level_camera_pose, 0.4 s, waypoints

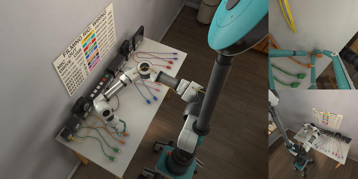R -77 1357 496, 35 93 -15, 86 -37 -35, 19, tips 0 -29 167, 8 5 199, -8 5 199. Base. Camera 1367, 0 85 53, 100 0 0
R481839374535593485586463465019t500500500i500500500m500500500 B500500500

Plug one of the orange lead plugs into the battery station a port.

R481839374534593485586463465018i484491494m518490494
